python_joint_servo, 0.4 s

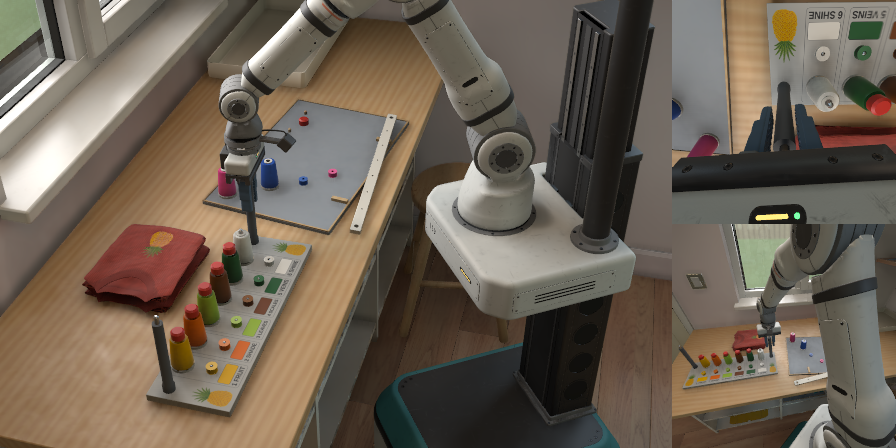R joints 16 24 112 0 45 -166, 523 -133 119, 0 1 -100, 50 87 0, 24. Torso joints 457. Base. Camera 820 1350 1176, -24 -76 -60, -95 32 -2
arm.servo_j([0.282, 0.412, 1.948, 0.008, 0.786, -2.905])
arm.gripper.move(0.024)
torso.move(0.457)
base.move(0.000, 0.000, 0.000)

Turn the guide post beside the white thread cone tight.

arm.servo_j([0.282, 0.411, 1.951, 0.008, 0.785, -2.904])
arm.gripper.move(0.015)
